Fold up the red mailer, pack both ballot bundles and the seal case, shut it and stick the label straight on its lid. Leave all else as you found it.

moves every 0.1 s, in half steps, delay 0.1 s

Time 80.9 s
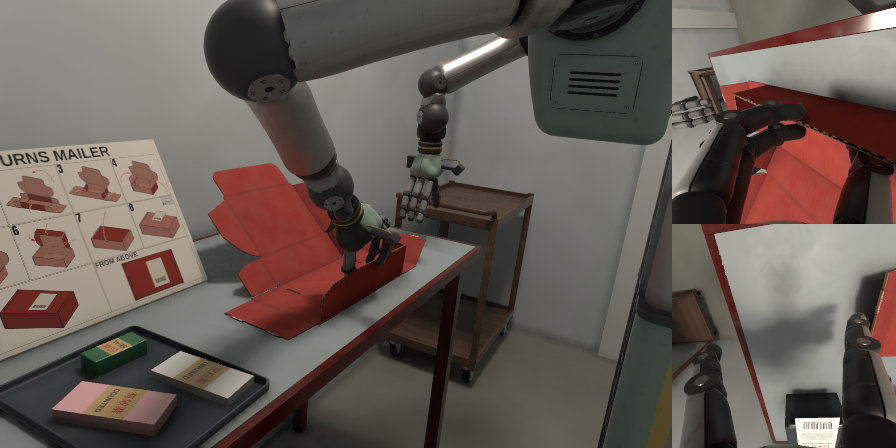C516 R562577570502600503444504417127t500423645i523574649m500574647r477575646e620467585 L524584488541570559447571453049t500580642i523509631m500514633r477426647e480495382

R493498490493500505500i500504497
R485492480485500511500i500504497
R478488470477500517500i500504497
R473486464471500519500i500504497
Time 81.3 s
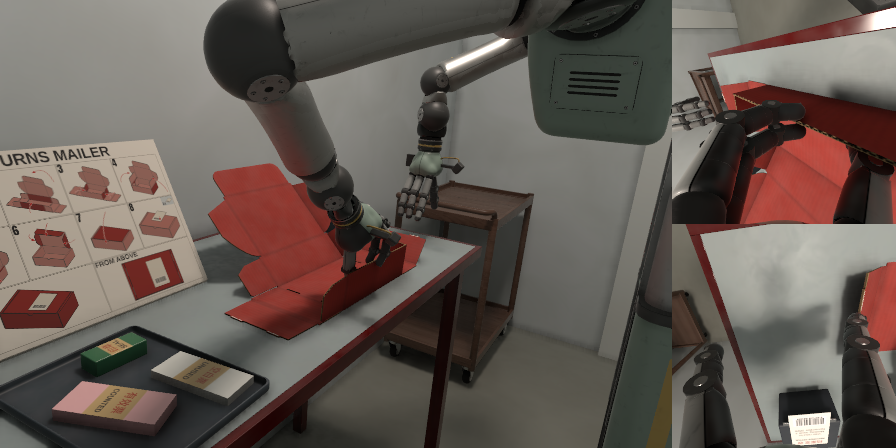C516 R559576567497600496444495418127t500424645i523572649m500574647r477574647e623467585 L524584488541570559447571453049t500580642i523509631m500514633r477426647e480495382

R472484460469500520500i500504497
R472484460468500522500
R471484462468500522500i500504497
R471486462470500522500i500504497
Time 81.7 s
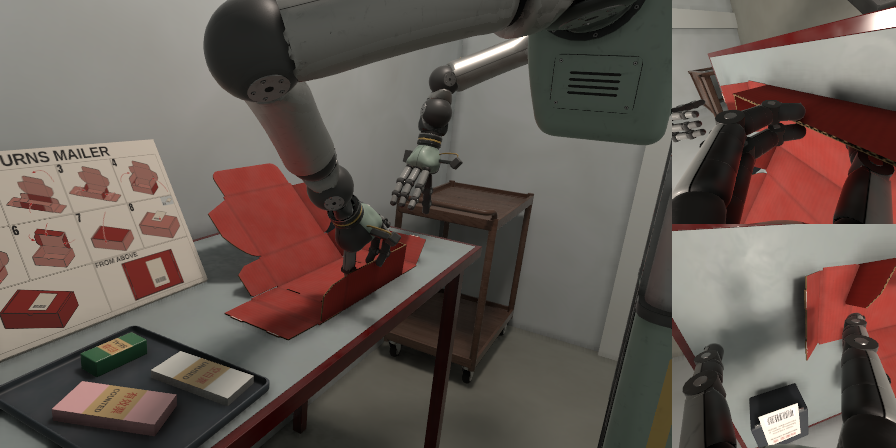C516 R553572557482595473447468422127t500424645i523571650m500574647r477574647e631469585 L524584488541570559447571453049t500580642i523509631m500514633r477426647e480495382

R473488464470500522500i500504497
R478490468470500522500i500506496
R484498478468500522500i500506497
R490506487468500522500
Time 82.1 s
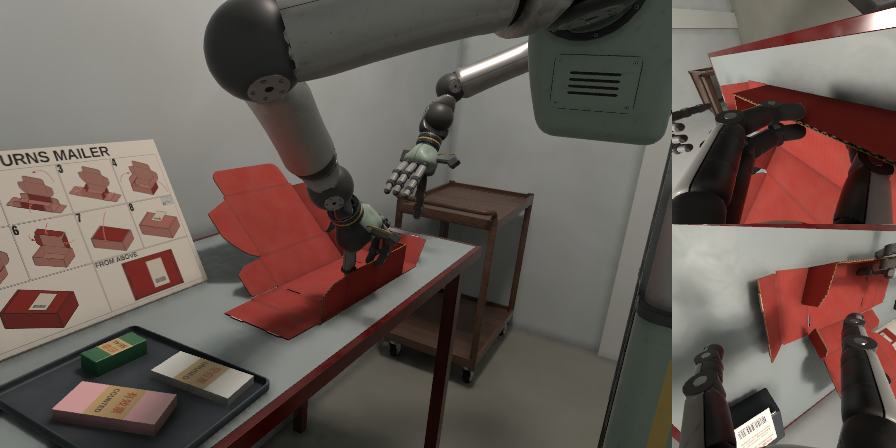C516 R547568550468582453454443432127t500424645i523571650m500574647r477574647e636472584 L524584488541570559447571453048t500580642i523509631m500514633r477426647e480495382

R496512495470500522500
R499516498470500522500i500506496
R499522498469500520500i500505497e497520497
R498530496471500519500i500506496e483528501
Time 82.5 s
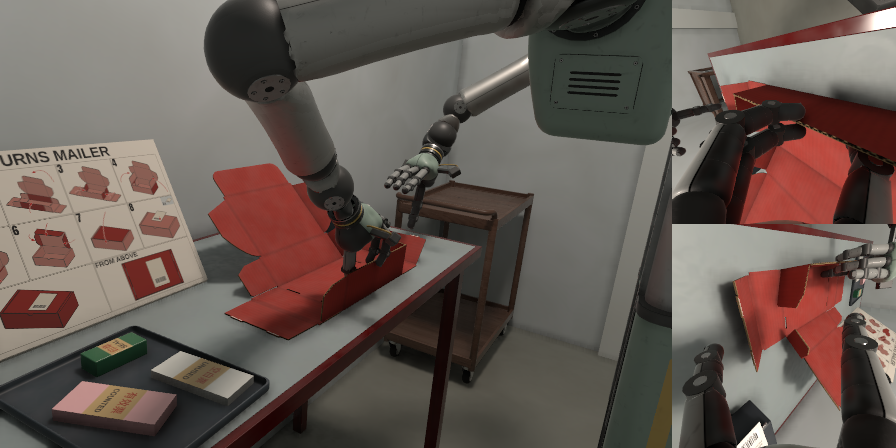C516 R546570548457563436465423447127t500424645i523571650m500574647r477574647e639476583 L524584488541570559447571453049t500580642i523509631m500514633r477426647e480495382

R497546493480500515500i500505497e476534499
R494556487491502508500i500505497e473536498
R487540480
R481520471498500501500i500505497
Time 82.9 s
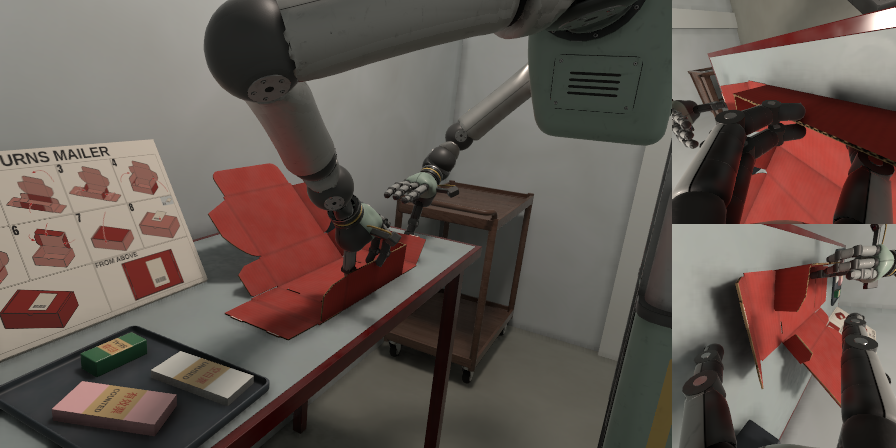C516 R544579546452550429472414458127t500424645i523571650m500574647r477574647e634483583 L524584488541570559447571453049t500580642i523509631m500514633r477426647e480495382

R473508464500500500500i500505497
R472506460i500506496
R471496458i500505497
R474486459i500506497
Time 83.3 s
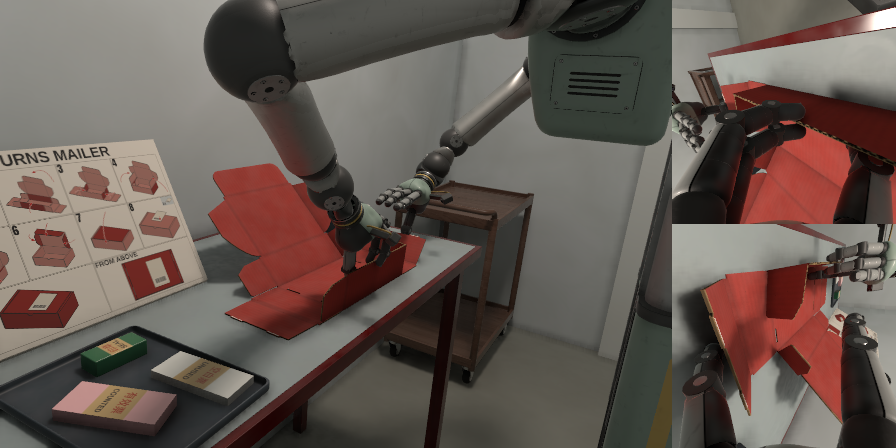C516 R539581538452550428472414458127t500424645i523571650m500574647r477574647e629486583 L524584488541570559447571453049t500580642i523509631m500514633r477426647e480495382

R475476463i500505497
R476470465i500506496
R476466465i500505497
R473466464t500505502i500506496
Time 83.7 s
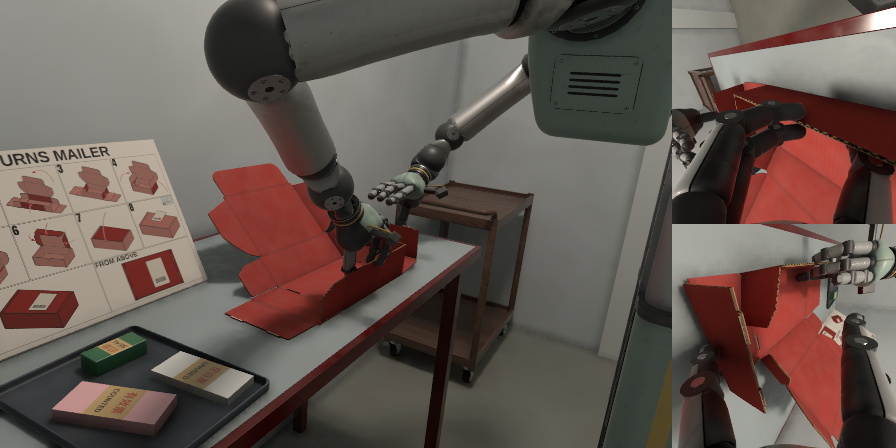C516 R534575530452551429471414458127t500420643i523571650m500574647r477574647e628485583 L524584488541570559447570453049t500580642i523509631m500514633r477426647e480495382

R473464464t500507503i500505497e488488503
R473462462t500510504i500505496 Li500502498
R471466458t500512505i500505497 Li500504497
R473474457t500511504i500506496 Li500505496
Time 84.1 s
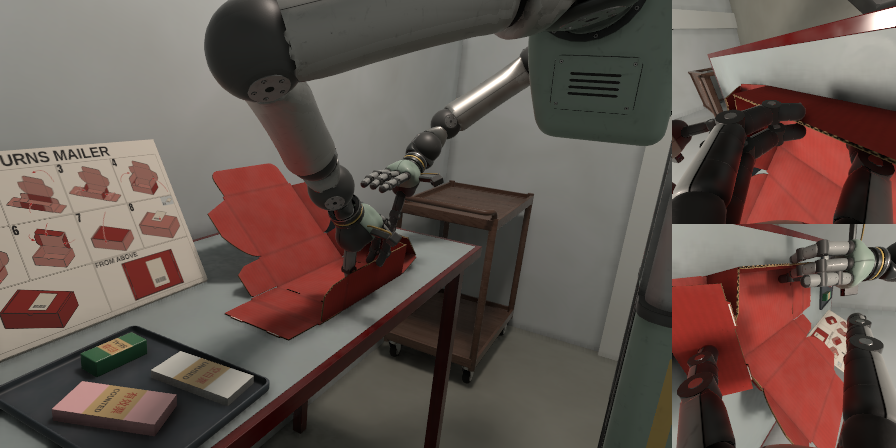C516 R529567523452552429471414457127t500421643i523573649m500574647r477574647e626483584 L524584488541570559446570454049t500581642i523509630m500514633r477426647e480495382

R475484463t500508503i500501498 Li500506496
R482494473i500499500
R503500503t500498500 Li500503499
R525502537t500495499
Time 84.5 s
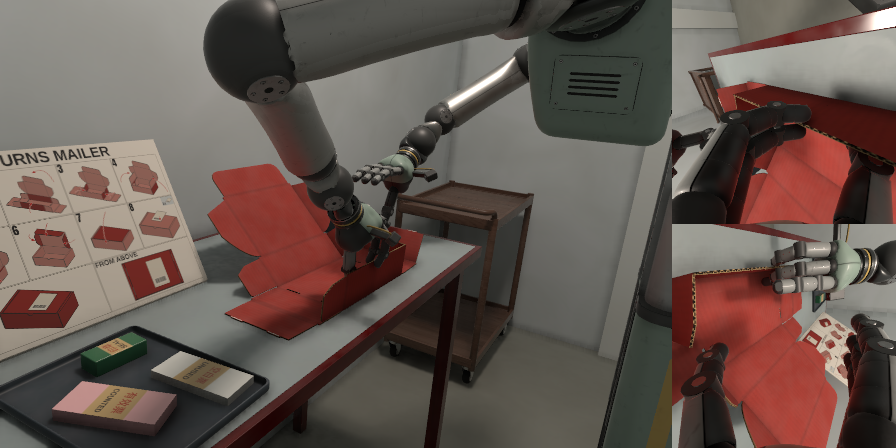C516 R524563516452551428472414458127t500430646i523575646m500574647r477574647e622483584 L524584488541570559447571453049t500580642i523514628m500514633r477426647e480495382

R543500564
R552494576
R553482577502498504500e554470499
R545474570505492507500
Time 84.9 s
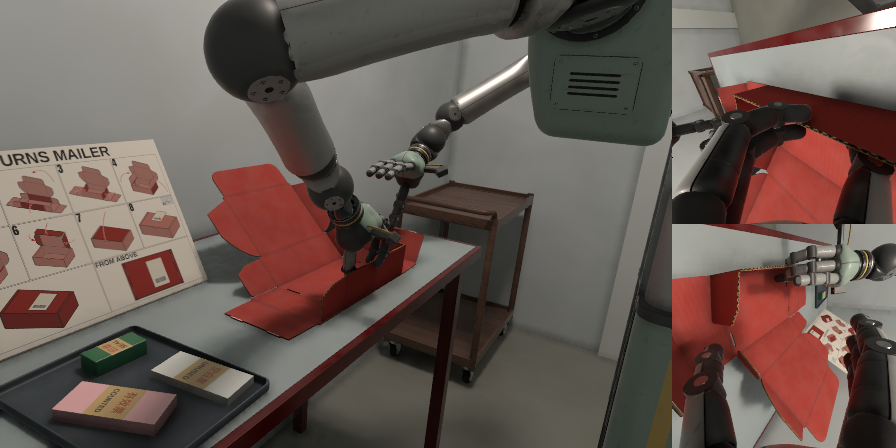C516 R534562531451550429472414458127t500424645i523574647m500574647r477574647e632480584 L524584488541570559447571453049t500580642i523514628m500514633r477426647e480495382

R527484554512486512500
R513500536518482516500
R504510524520478517500
R500514520521478519500
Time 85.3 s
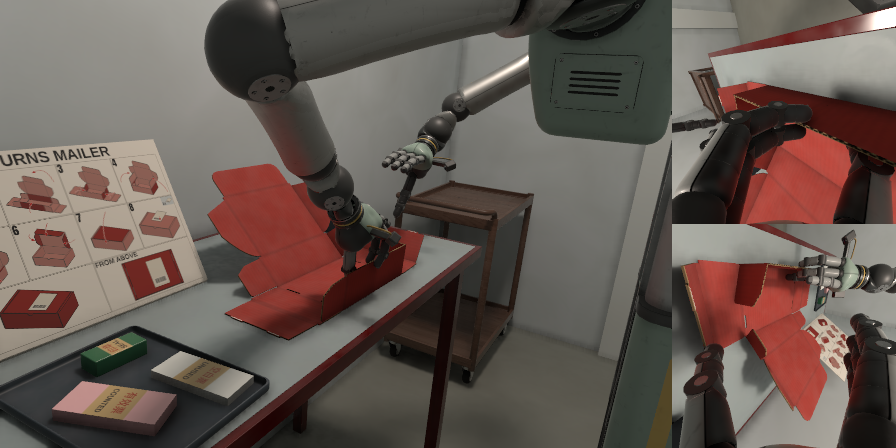C516 R539559541454553429486416447127t500424645i523574647m500574647r477574647e638476583 L524584488541570559447571453049t500580642i523515628m500514633r477426647e480495382

R496516517519478520500
R496518515519478520500
R495518513521478519500
R497518514521480519500
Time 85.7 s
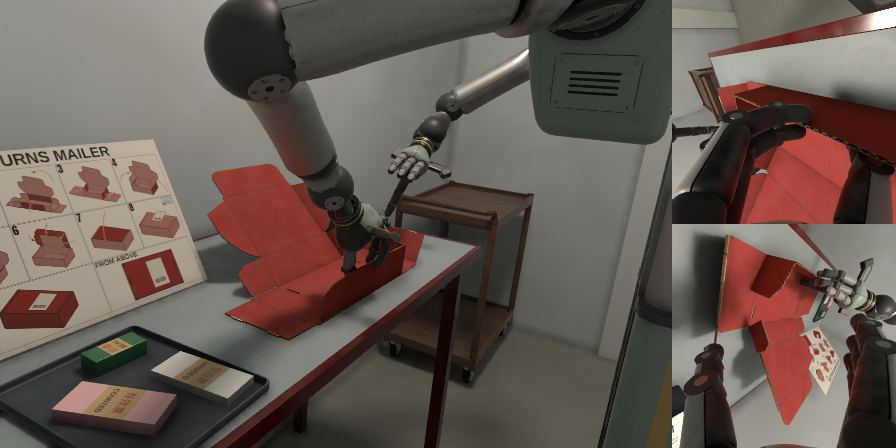C516 R538563545457557430509425434127t500424645i523574647m500574647r477574647e634475584 L524584488541570559447571453049t500580642i523515628m500514633r477426647e480495382

R497518514521480519500
R497518514521480519500
R497518512519478520500
R497518512519478520500
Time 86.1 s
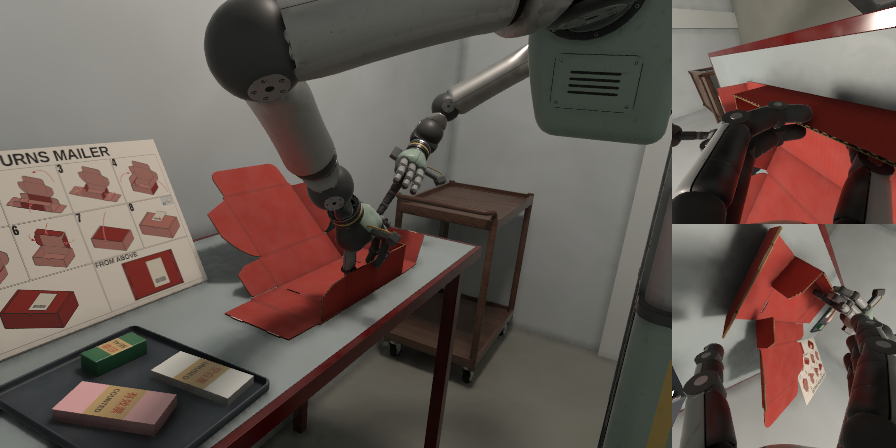C516 R538566548459561433530439426127t500424645i523574647m500574647r477574647e631475584 L524584488541570559447571453049t500580642i523515628m500514633r477426647e480495382

R497518512521480519500
R497518514521480519500
R497518514519478520500
R497518514519478520500
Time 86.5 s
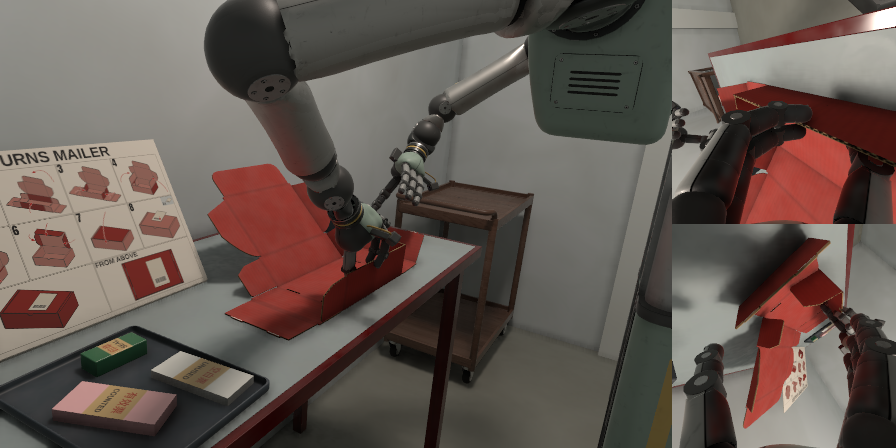C516 R537570551460565436550457425127t500424645i523574647m500574647r477574647e628475585 L524584488541570559447571453049t500580642i523515628m500514633r477426647e480495382

R497518514520480517500
R497518512521480519500
R497518512521480519500
R497518514519480520500
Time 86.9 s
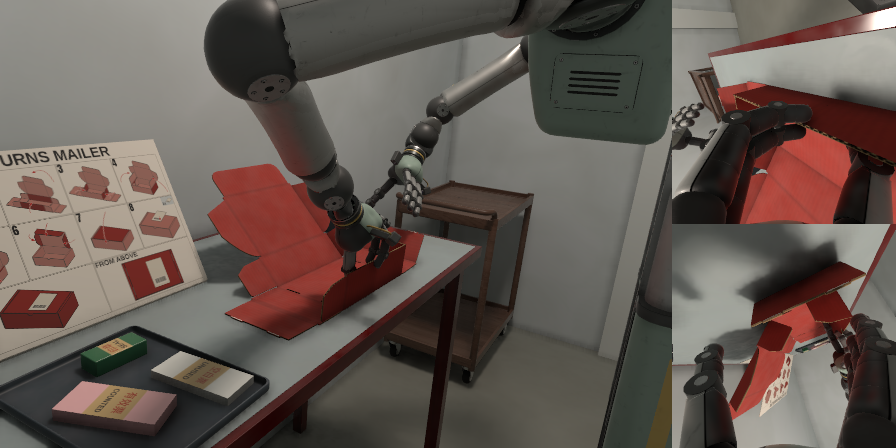C516 R536574554460569440567477429127t500424645i523574647m500574647r477574647e626474585 L524584488541570559447571453049t500580642i523515628m500514633r477426647e480495382

R497518514519478520500e501508497
R497518514520480517500e502514499
R498514510517484514500
R499510507511488510500
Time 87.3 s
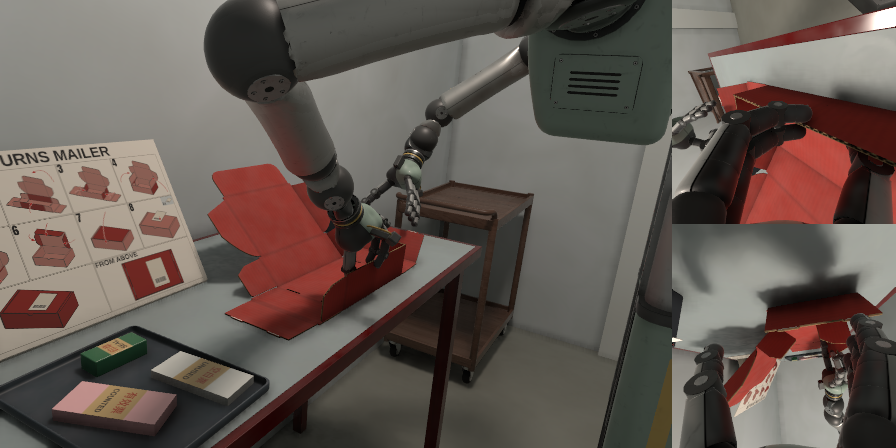C516 R536577557459572444579497439127t500424645i523574647m500574647r477574647e625476585 L524584488541570559447571453049t500580642i523515628m500514633r477426647e480495382

R502508504505494507500
R500504500
hold
hold
R522508495496494495500
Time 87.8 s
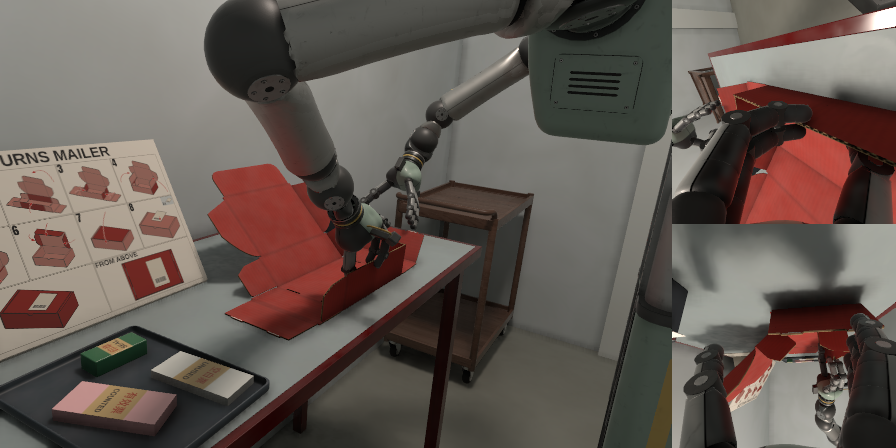C516 R535578558458572444581503442127t500424645i523574647m500574647r477574647e625476585 L524584488541570559447571453049t500580642i523515628m500514633r477426647e480495382

R544514490491488493500
R564518488486482488500e504512498
R576520485483478486500e497510497
R577522482483478486500e486512502
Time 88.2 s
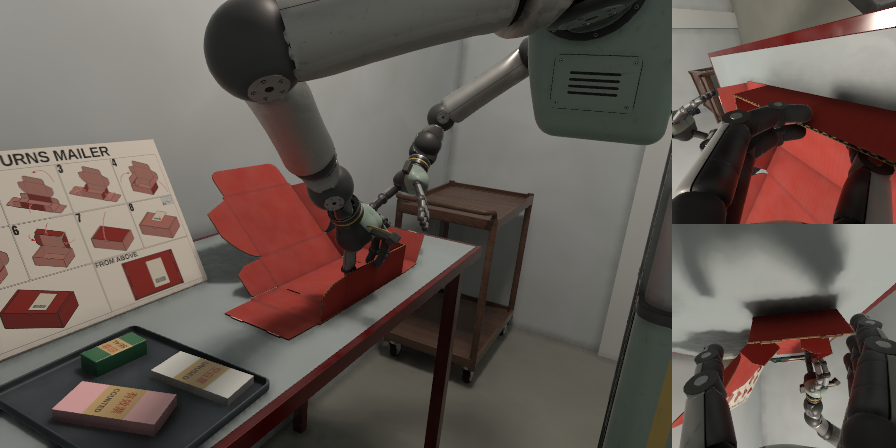C516 R544580556467570437586495449127t500424645i523574647m500574647r477574647e626477585 L524584488541570559447571453049t500580642i523515628m500514633r477426647e480495382

R569524479483476486500e475516498
R552532473484476483500
R531534471486476482500
R515532474488478483500
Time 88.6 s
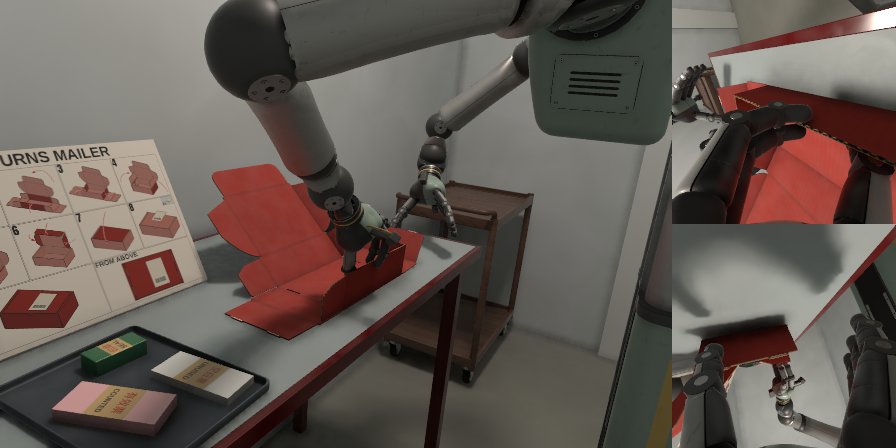C516 R559585551486564425592480466127t500424645i523574647m500574647r477574647e620481584 L524584488541570559447571453049t500581642i523515628m500514633r477426647e480495382

R507528475490482487500e434534487
R493520468494490492500
R482510462
R475504463
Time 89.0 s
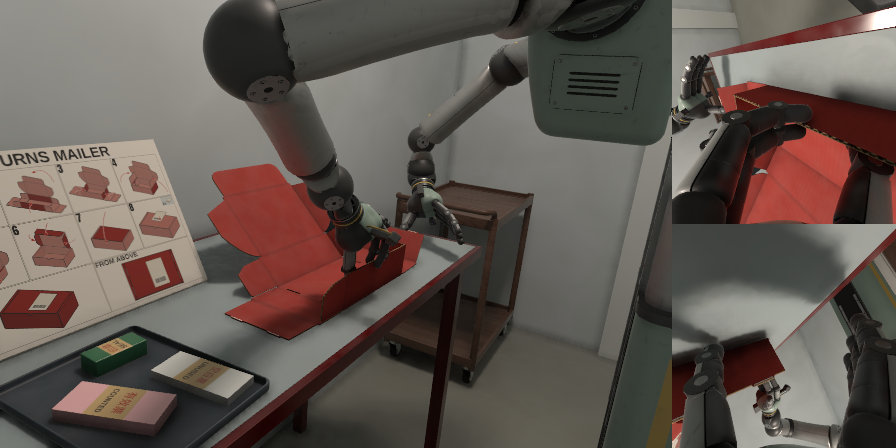C516 R561591545502559419593469479127t500424645i523574647m500574647r477574647e607487582 L524584488541570559447571453049t500580642i523515628m500514633r477426647e480495382

R480504469
R488504481
hold
hold
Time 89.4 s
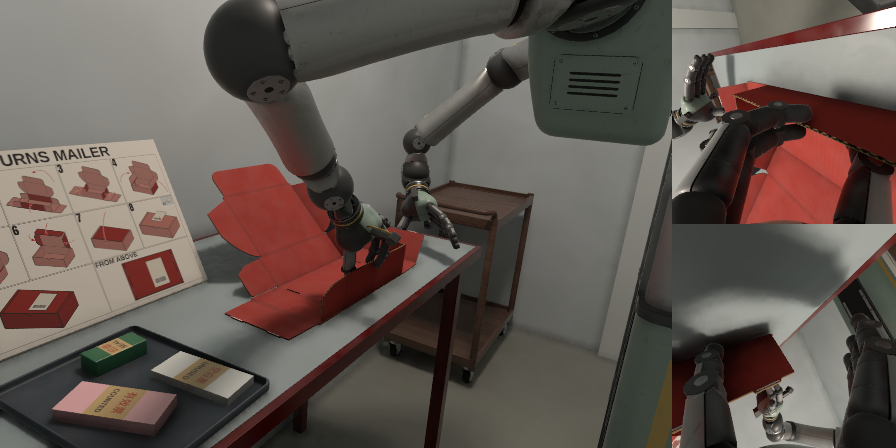C516 R557591539502559419593468479127t500424645i523574647m500574647r477574647e606488581 L524584488541570559447571453049t500580642i523515628m500514633r477426647e480495382

hold
Rt500500499
hold
R498500496
R496498495
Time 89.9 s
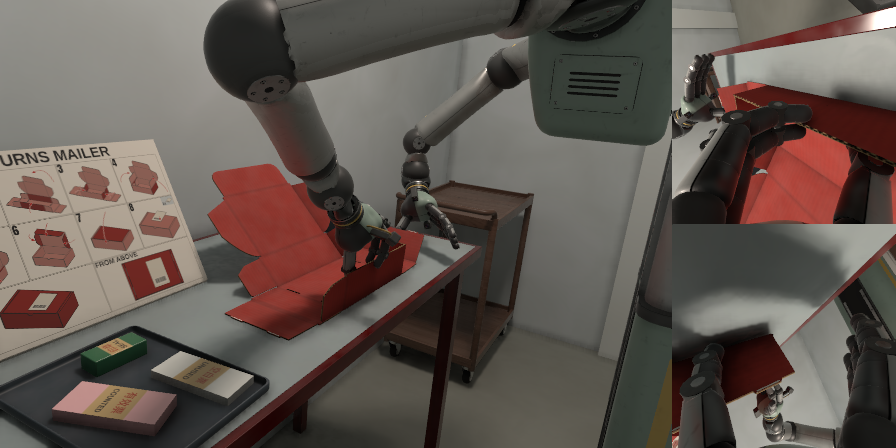C516 R557591539502559419593469479127t500425645i523574647m500574647r477574647e606488581 L524584488541570559447571453049t500580642i523515628m500514633r477426647e480495382

R495492493500498500500
R494484492
R493476490
R493470488
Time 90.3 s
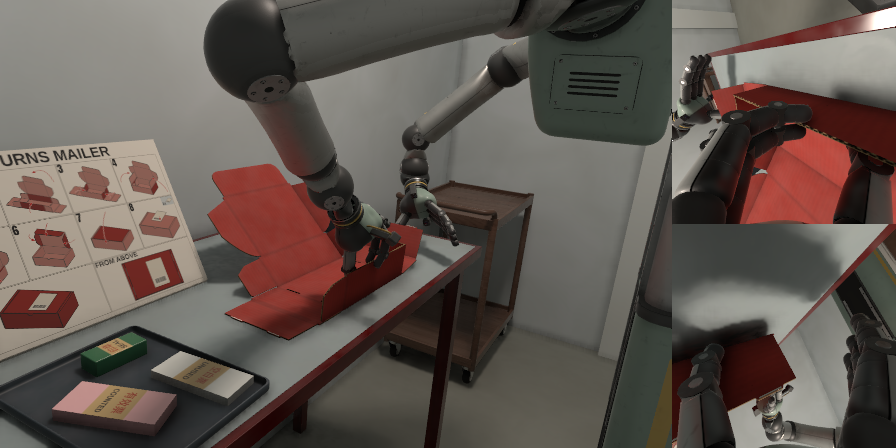C516 R556589538503560420593468479127t500425645i523574647m500574647r477574647e606487582 L524584488541570559447571453049t500580642i523515628m500514633r477426647e480495382

R491466484t500499501
R487464480 Li500493503
R482464473 Li500493502
R481468471t500503501 Li500493502
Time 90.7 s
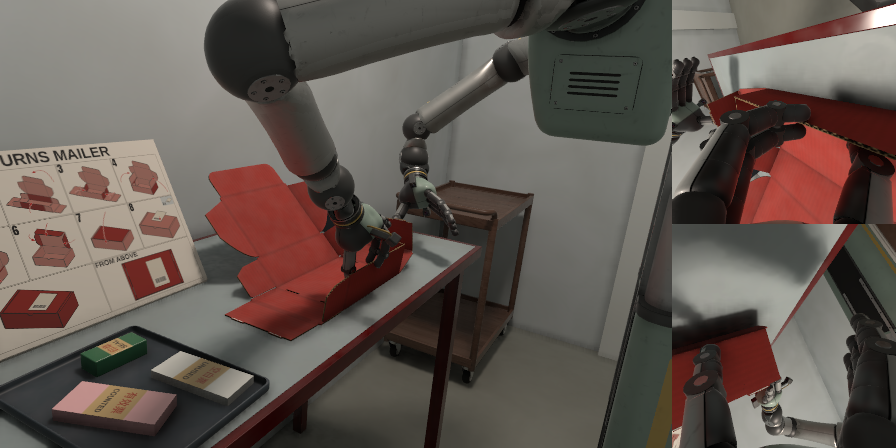C516 R554581535502560420592468478127t500422644i523574647m500574647r477574647e609484583 L524584488541570559445570454049t500581642i523513629m500514633r477426647e480495382

R488482481t500503501 Li500493503
R497494493t500503500 Li500496503
Li500500502
hold
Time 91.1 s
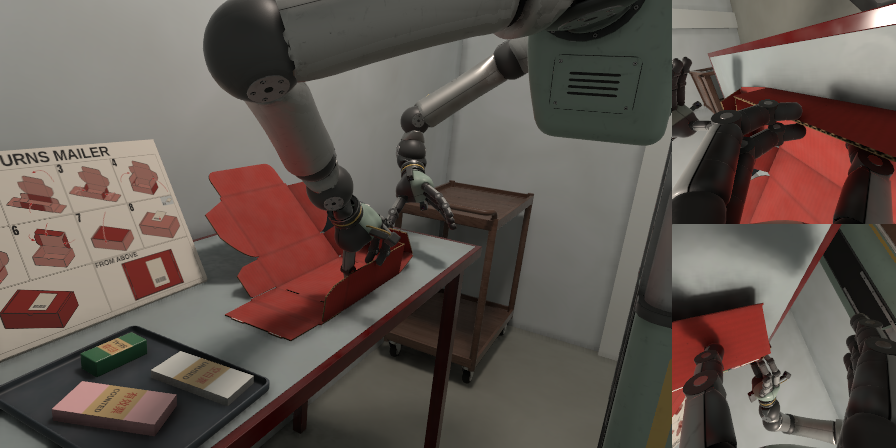C516 R552577532502560420593469479127t500425645i523574647m500574647r477574647e610482583 L524584488541570559446571454048t500580642i523506631m500514633r477426647e480495382

hold
R507506510t500502500i500498500m500498500r500498500
R513506525500498500500t500505500i500494500m500495500r500494500
R517508539t500508500i500492500m500492500r500492500
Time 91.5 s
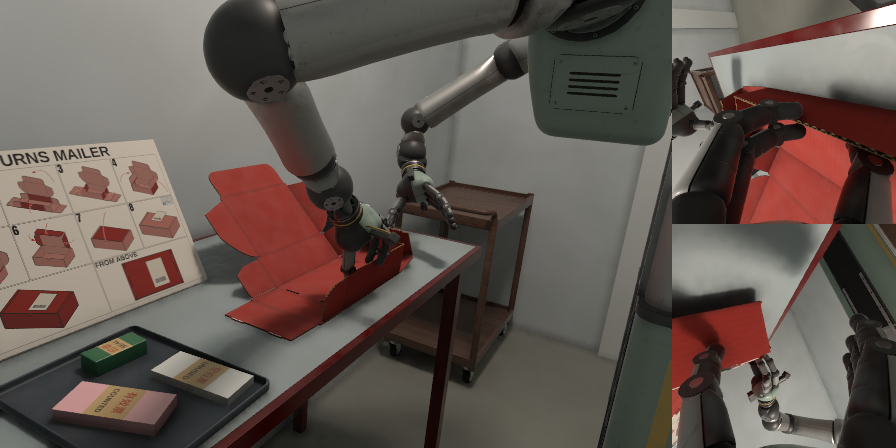C516 R553578534503559420593469480127t500426645i523573647m500572647r477573647e610482583 L524584488541570559446571454048t500580642i523507632m500514633r477426647e480495382

R517510545501498502500t500510500i500490500m500490500r500490500
R514514548502502506500t500510500i500490500m500490500r500490500 L510522498509494492500
R508516549506508508500t500508500i500491500m500491500r500491500 L510522498511488495500
R500522546508512508500t500506500i500497500m500496500r500496500 L510524498514484496500
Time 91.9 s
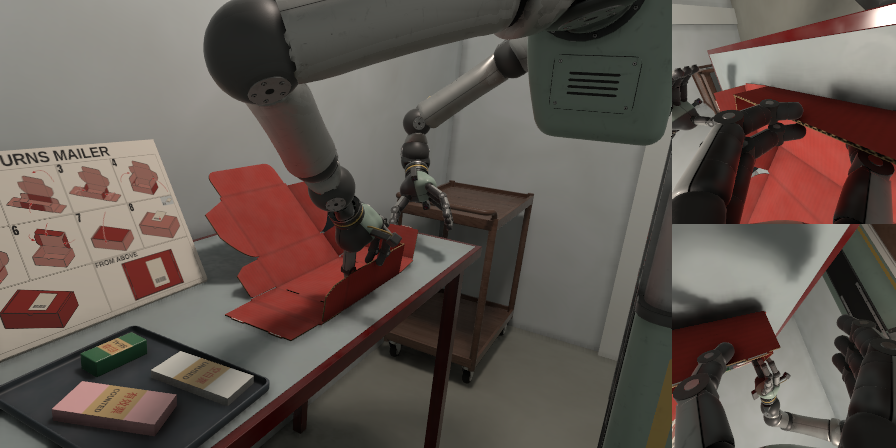C516 R556580543500560420593471479105t500438645i523560647m500560647r477560647e610481583 L524584488538569561447571453048t500580642i523507632m500514633r477426647e480495381

R489524540508514508500i500497500m500497500r500497500 L510522498514484496500
R476530530508514508500t500497500i500500499m500499500r500499500
R467534521507514506500t500502501i500496500m500496500r500496500 Li500504497
R463536516507514506500t500500499i500499500m500499500r500499500 Li500507495
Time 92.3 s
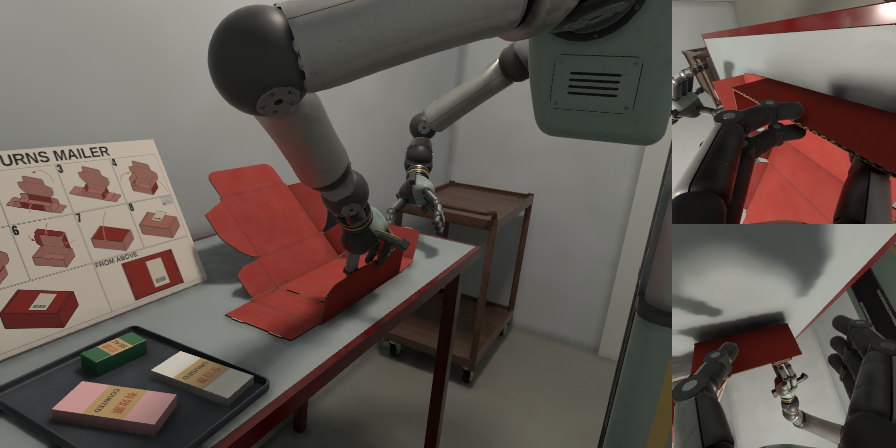C516 R552585551489564424592478468100t500440646i523557647m500557647r477557647e614483583 L524584488530568567448570452048t500580643i523508632m500514633r477426647e482498377

R464534513508514503500t500501500 Li500509493
R471528508505510502500t500506500i500497500m500498500r500498500 Li500509493
R476520506505508502500t500501500i500500499m500500499r500500499 Li500505495
R488512503t500503500i500499500m500499500r500499500 Li500500499
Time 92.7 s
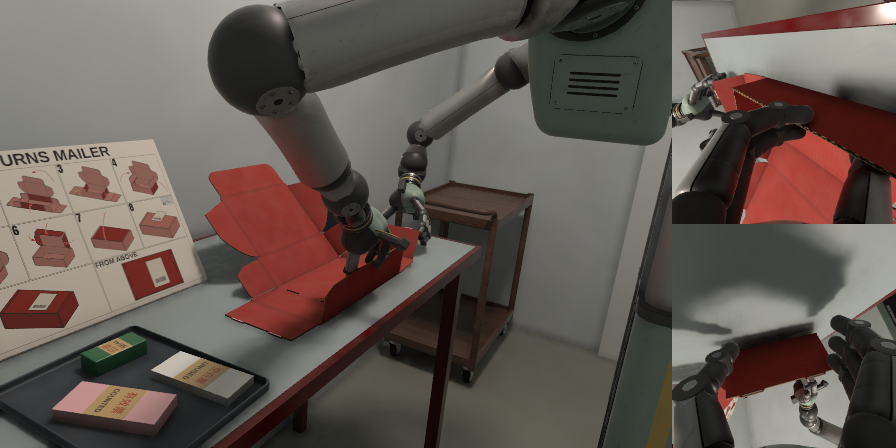C516 R544592554481567428590482459094t500443646i523554647m500555647r477554647e612488582 L524584489530568567448570452048t500580643i523516626m500514633r477426647e482498377

Rt500499499i500501500m500501500r500501500
R500502500501500502500i500501500r500501500
hold
R500502496
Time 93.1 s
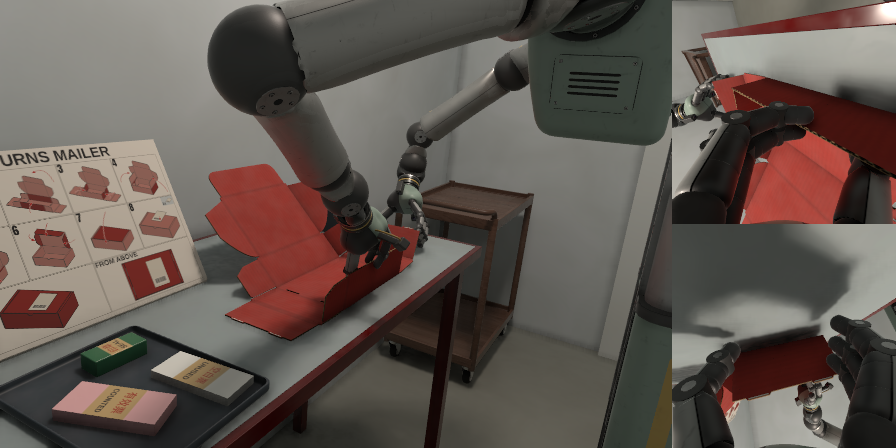C516 R543593554480568429589483458095t500443645i523555647m500555647r477555647e611489582 L524584488530568567448570452048t500580643i523516625m500514633r477426647e482498377

R491510480500506500500
R482514464500510500500
R481510465498510494500
R483500475493510488500
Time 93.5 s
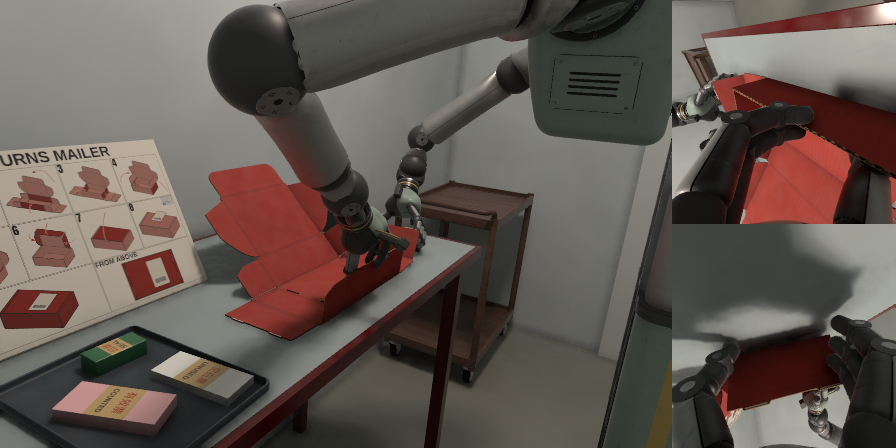C516 R541594549477567430587482454095t500443645i523555647m500555647r477555647e613491582 L524584488530568567448570452048t500580643i523515625m500514633r477426647e482498377

R486494482490510487500
R489496485490510487500
R489496490490510487500
R491496489490510487500
